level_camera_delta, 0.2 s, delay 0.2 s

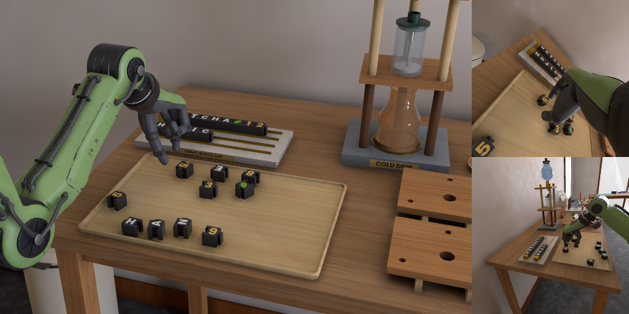R -120 525 963, 20 98 -7, 34 -1 94, 20, tips 15 22 124, 15 71 126, 6 43 74, -10 40 66. Base. Camera 596, 0 49 87, 100 0 0

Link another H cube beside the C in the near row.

R466501390498507497501t500500500i500500500m500500500r500500500 B500500500
